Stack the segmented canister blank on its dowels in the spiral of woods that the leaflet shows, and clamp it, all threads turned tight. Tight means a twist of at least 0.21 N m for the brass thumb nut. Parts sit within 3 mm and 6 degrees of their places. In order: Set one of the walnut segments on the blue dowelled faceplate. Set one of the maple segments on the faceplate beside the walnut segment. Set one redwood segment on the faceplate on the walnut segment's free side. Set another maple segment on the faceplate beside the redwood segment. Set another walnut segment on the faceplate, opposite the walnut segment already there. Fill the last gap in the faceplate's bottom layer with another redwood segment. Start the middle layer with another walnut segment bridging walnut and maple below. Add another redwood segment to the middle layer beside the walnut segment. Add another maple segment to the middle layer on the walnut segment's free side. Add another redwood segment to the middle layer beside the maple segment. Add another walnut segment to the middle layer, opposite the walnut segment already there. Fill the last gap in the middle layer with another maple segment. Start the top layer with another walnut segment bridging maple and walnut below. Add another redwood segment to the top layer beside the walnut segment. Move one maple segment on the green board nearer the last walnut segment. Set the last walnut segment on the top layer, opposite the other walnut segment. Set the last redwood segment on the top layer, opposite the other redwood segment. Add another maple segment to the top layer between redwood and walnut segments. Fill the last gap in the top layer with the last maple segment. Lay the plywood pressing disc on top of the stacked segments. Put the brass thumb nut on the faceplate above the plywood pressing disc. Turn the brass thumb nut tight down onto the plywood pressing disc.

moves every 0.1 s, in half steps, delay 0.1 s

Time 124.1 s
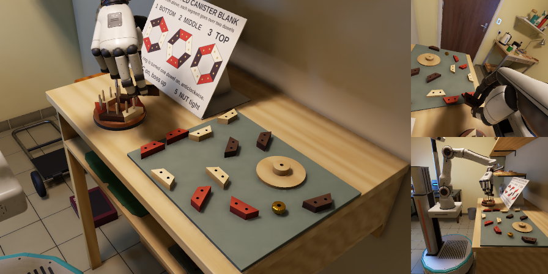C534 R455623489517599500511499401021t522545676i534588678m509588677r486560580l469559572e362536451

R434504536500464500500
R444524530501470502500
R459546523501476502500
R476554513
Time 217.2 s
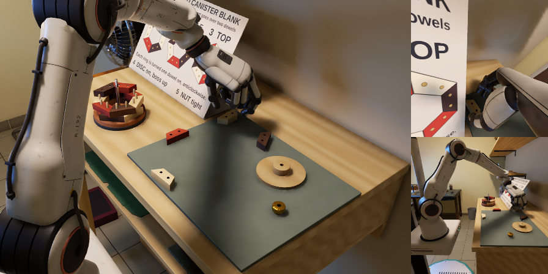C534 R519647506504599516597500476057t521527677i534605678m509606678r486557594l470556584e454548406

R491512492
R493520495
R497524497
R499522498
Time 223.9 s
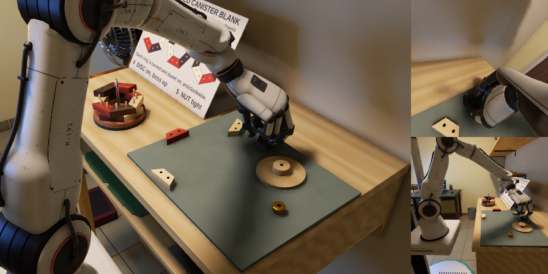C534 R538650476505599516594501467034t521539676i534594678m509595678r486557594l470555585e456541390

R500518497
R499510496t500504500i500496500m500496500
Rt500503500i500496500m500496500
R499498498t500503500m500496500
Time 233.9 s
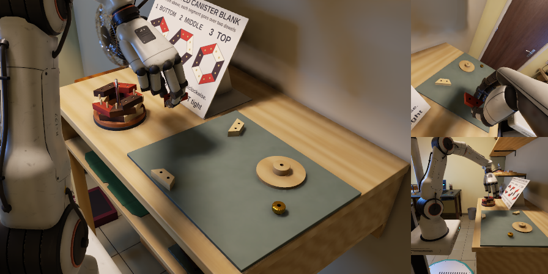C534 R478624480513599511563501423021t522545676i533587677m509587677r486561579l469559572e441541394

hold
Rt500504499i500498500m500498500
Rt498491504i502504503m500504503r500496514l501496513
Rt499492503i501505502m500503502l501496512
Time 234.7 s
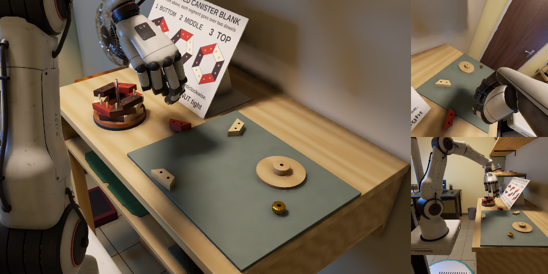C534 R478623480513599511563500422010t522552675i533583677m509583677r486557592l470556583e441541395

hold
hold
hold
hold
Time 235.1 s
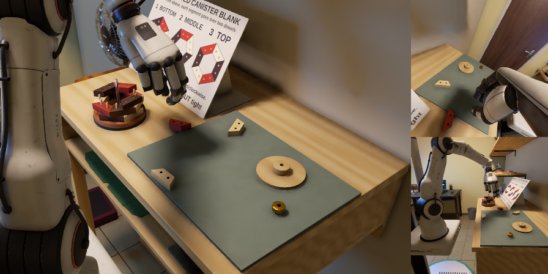C534 R479623479513599511563501422017t521547677i533585678m509586677r486557594l469555584e441541394

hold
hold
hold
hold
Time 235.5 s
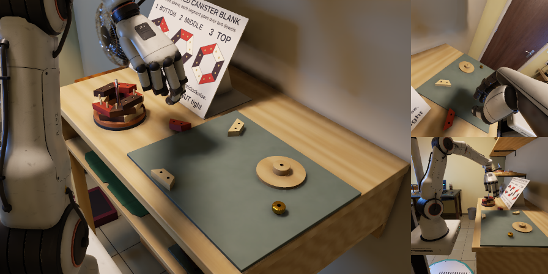C534 R478624480513599511563500422017t521547677i533585678m509586677r486557594l469555584e441541394

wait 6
R503502500500490500500t500495500i500505500m500504500
R503506503498480501500t500491500i500509500m500508500
R503508503500472503500
R504508505500468503500
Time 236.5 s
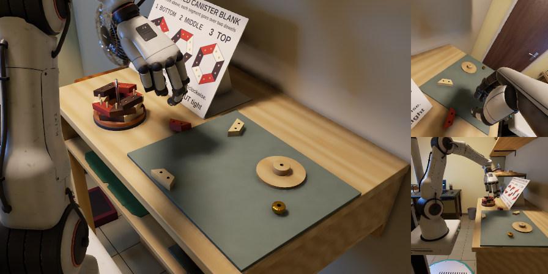C534 R479624481512599511569500427026t521543677i533590678m509590677r486557594l469555584e441541393

R507508505500464503500
R507510508497464503500
R507510508497464503500
R507508508498464501500
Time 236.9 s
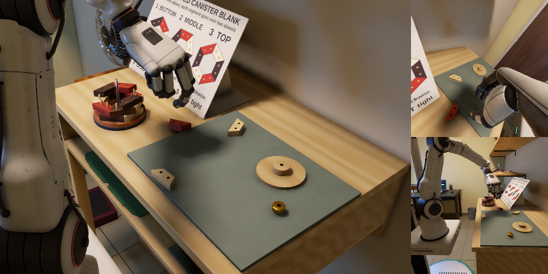C534 R480627482506599512585501447034t521539677i533594678m509594678r486557594l469555584e441539388

R505508506500464503500
R505510506500464503500
R505510506498464501500
R505510506498464501500
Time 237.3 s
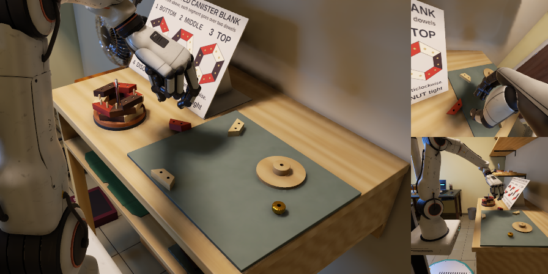C534 R481630485501599511597502476034t521539677i533594678m509594678r486557594l469555584e441537381

R507508508500464500500
R507508508498466501500
R505508509498466501500
R505510509498464501500
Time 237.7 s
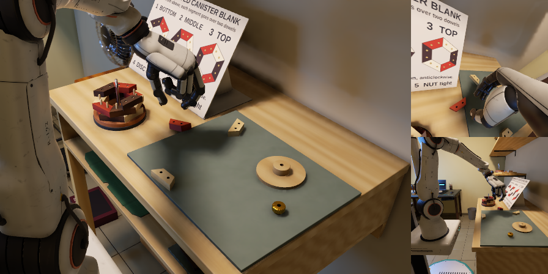C534 R482632487497600508600503503034t521539677i533594678m509594678r486557594l469555584e441536377

R505510506499464498500
R505510506499464498500
R507510508500464500500
R507510508498466501500
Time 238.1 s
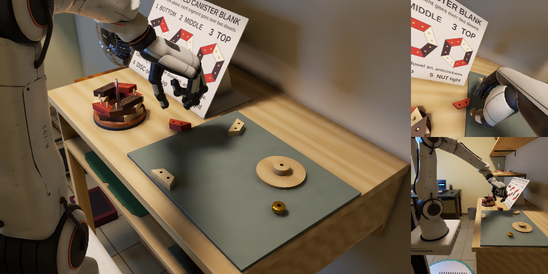C534 R482635489496600505596502527034t521539677i533594678m509594678r486557594l469555584e442536375

R505510506498466501500
R505510506499464498500
R505510509499464498500
R505512509500464500500
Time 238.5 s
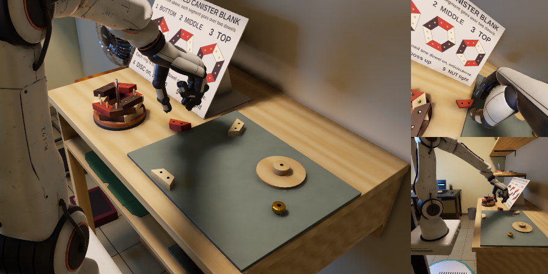C534 R483638491495600501584503555034t521539677i533594678m509594678r486557594l469555584e443536373

R504516507500464500500
R505516506499466498500
R505518506499468498500
R505520506500472500500
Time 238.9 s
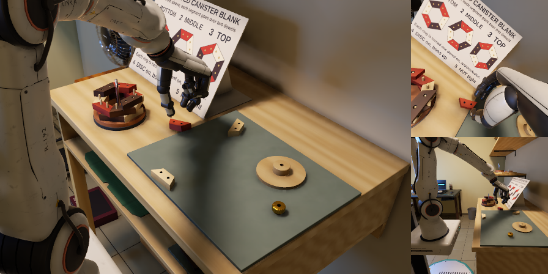C534 R484641493496600498566504575034t521539677i533594678m509594678r486557594l469555584e444536375

R504524505500478500500
R501524502500484500500
R502516499
hold
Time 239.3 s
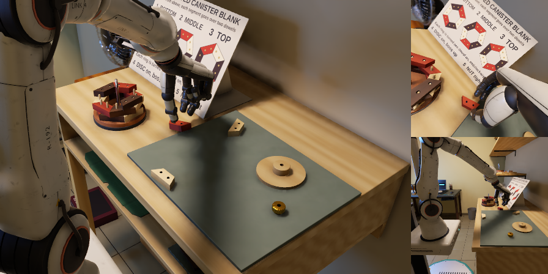C534 R485646494497600496554505584034t521539677i533594678m509594678r486557594l469555584e445536377

hold
hold
R502504496501500502500
R503512495501500504500
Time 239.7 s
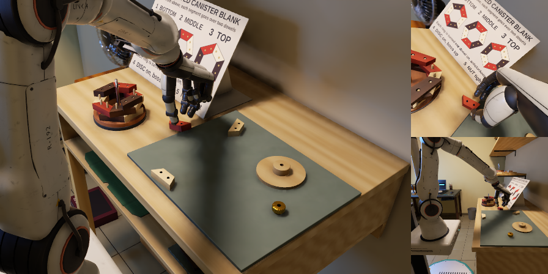C534 R485647494497600497554504584034t521539677i533594678m509594678r486557594l469555584e445536377

R503522495
R503526497t500504500i500498500m500498500
R500522497t500506500i500495500m500496500
R500512497t500506500m500496500
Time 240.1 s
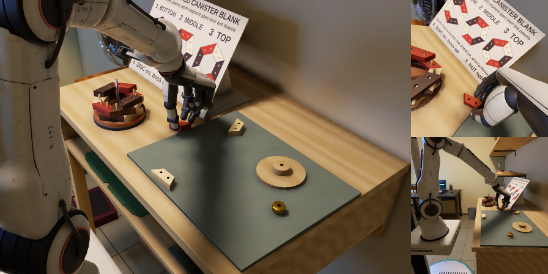C534 R486653494495600497554505584029t521542677i533592678m509592678r486557594l469555584e446537380

R500506497t500505500i500495500m500496500
Rt500499500i500499500m500499500
Rt500505498i500498499m500499499r500500499l501501499
Rt501511497i499496499m500497499r500500496l501501497
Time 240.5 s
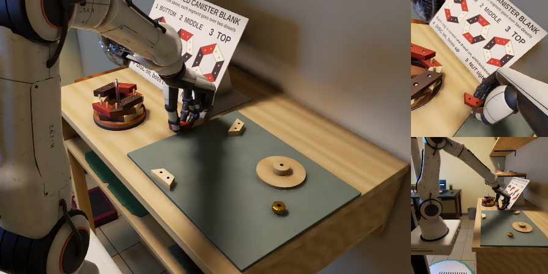C534 R486654494495600497554505584025t521544677i534589678m509590678r486557594l469555584e446537380

Rt501515496i499494498m500495498l501501496
Rt501513496m500494498r500500496l501501496
R500496497i499492498m500493498r500500496l501501496
R500478497t501512497r500500496
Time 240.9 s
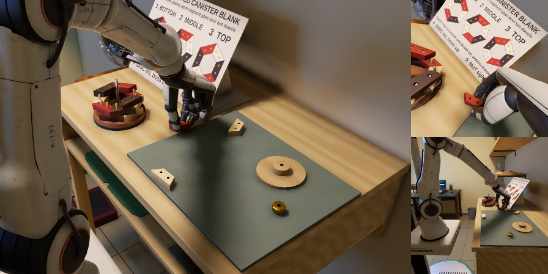C534 R486654494495600497554505584021t521547676i533589678m509590677r486557589l470557580e446537380

R499458498r500501496l500501497
R500448500i499493498r500501496l500501497
R502448499
R502454499t502513496r499501496l500501497
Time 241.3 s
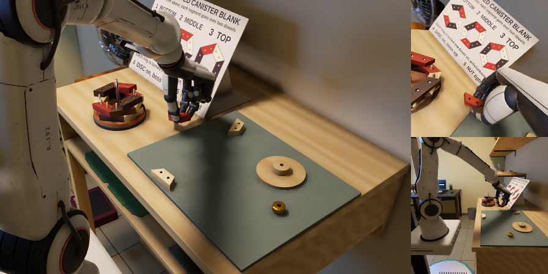C534 R485645494495600497554505584021t521546676i533588678m509589678r486558584l470558575e445536377

R500464497
R500480497
Rr500502499l500501499
hold
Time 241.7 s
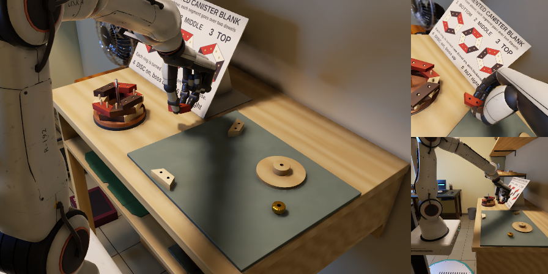C534 R486639494495600497554505584021t522546676i534588678m509589678r486560580l469560573e444536374

hold
B502504500
B506515500
B512530500
B517542500
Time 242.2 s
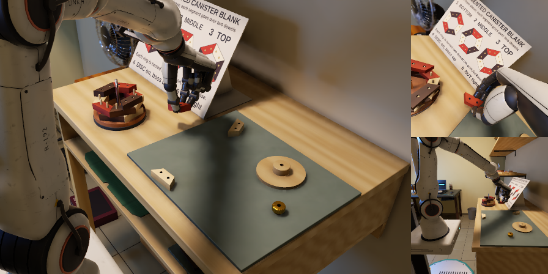C534 R485639496495600498554505584021t522546676i534588678m509589677r486560580l469560572e444536377

B519546500
B518542500
B514532500
B507518500
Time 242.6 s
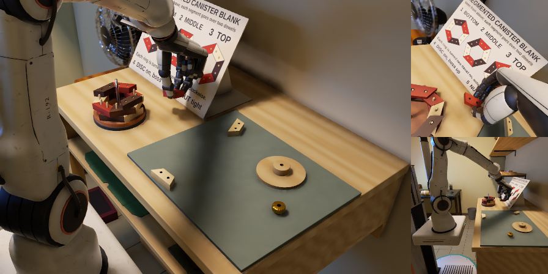C534 R479640516495600497554505584021t522546676i534588678m509589677r486560580l469560572e438536396

hold
hold
hold
hold
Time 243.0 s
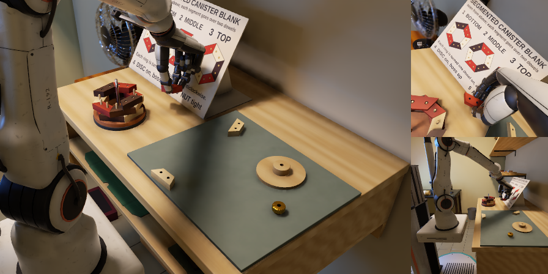C534 R478639520495600497554505584021t522546676i534588678m509589677r486560580l469560572e437536400

hold
hold
hold
R496476495500508500500
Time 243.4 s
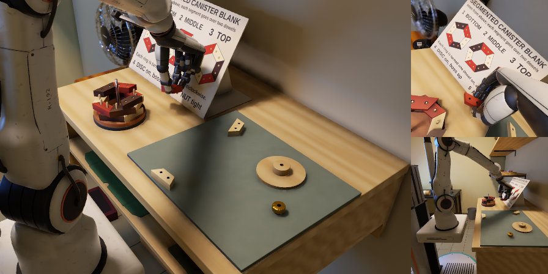C534 R478639520495600497554505584021t522546676i534588678m509589677r486560580l469560572e437536401

R492458494501516502500
R485458492503524500500
R481472487500532500500
R480480486500536500500
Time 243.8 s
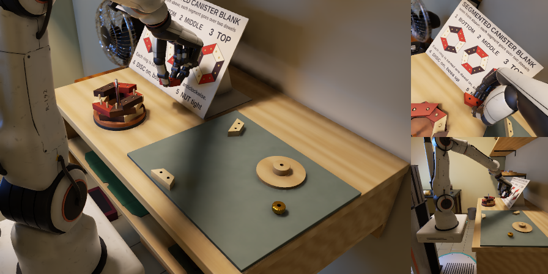C534 R476633519494600499565504576021t522546676i534588678m509589677r486560580l469560572e435535396

R480484489503538500500
R480488489502536499500
R480492489500536500500
R480494489500536500500
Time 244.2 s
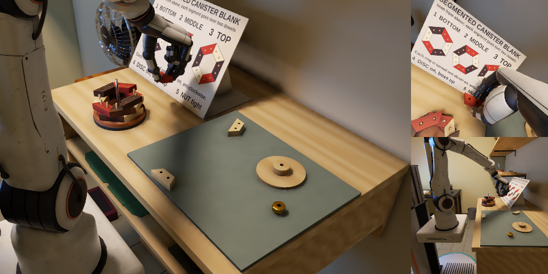C534 R471629517495600503584503555021t522546676i534588678m509589678r486560580l469560572e434535395

R478494487500538500500
R478494487500538500500
R478496487500536500500
R478498487500536500500
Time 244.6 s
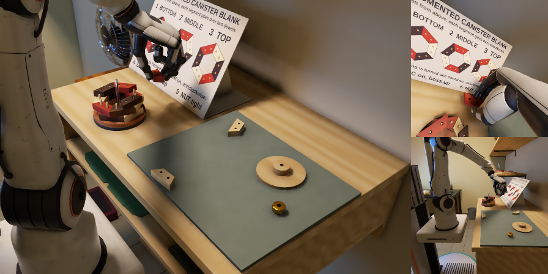C534 R467628515495600505595503532021t522546676i534588678m509589678r486560580l469560572e433535397

R478496487500538500500
R477496488500536500500
R477498488500536500500
R480496489502536499500
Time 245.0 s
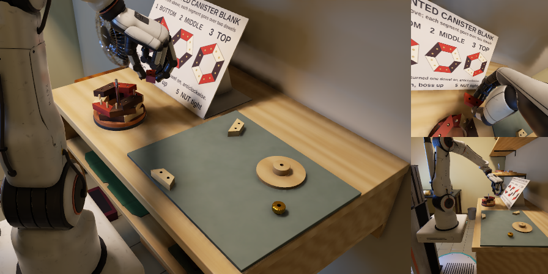C534 R462628513497600508600502505021t522546676i534588678m509589678r486560580l469560572e432536402

R478498487500538500500
R478496487500538500500
R478498490500536500500
R478498490499536498500
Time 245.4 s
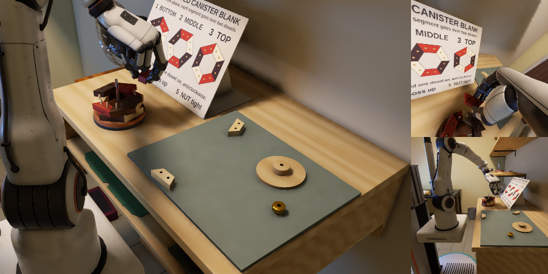C534 R458627511501599510597501476021t522546676i534588678m509589678r486560580l469560572e431537408

R477496488499538498500
R477496488500538500500
R480496489500536500500
R478498490500536500500
